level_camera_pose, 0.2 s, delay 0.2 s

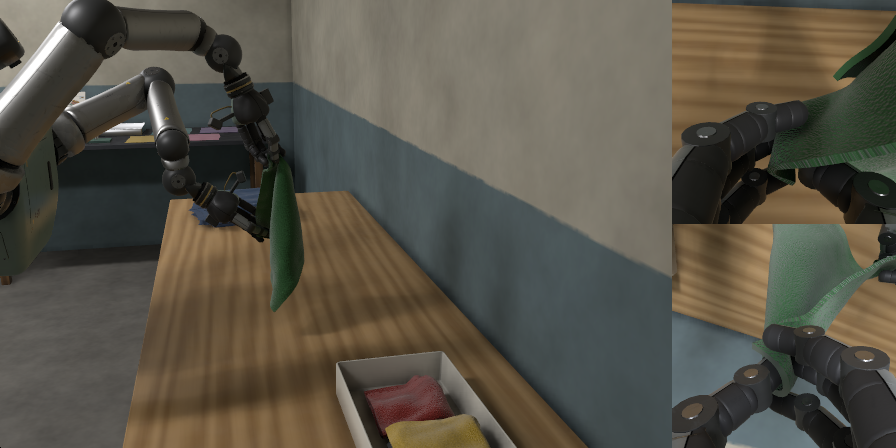R -140 252 1346, 39 92 7, -54 17 82, 0, tips 0 -7 145, 23 -3 144, 0 11 149, -23 -6 143. L -179 458 1458, 81 57 11, 13 1 -99, 0, tips 0 8 145, 23 5 143, 0 -9 149, -23 1 145. Base. Camera 674, 0 29 96, 100 0 0
R465563586539592507446517582000t500500500i500500500m500500500r500500500 L455615614581557511513501401000t500500500i500500500m500500500r500500500 B500500500

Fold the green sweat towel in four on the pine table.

R461567577536593506453513587000t500516491m500484494r500499500 L451610615577563507508501400000t500484492m500515494r500504498
